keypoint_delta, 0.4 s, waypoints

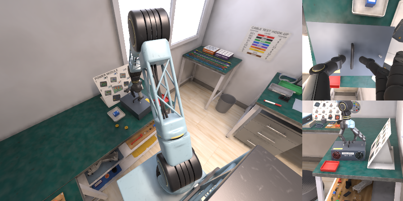R -129 735 736, -4 100 4, -72 -5 69, 39, tips 0 -33 176, 30 123 159, 0 30 178, -30 124 157. Camera 862, 0 73 69, 100 0 0

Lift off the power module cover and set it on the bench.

R500502499496500506506501496t500505499i500502498m500496500r500500500
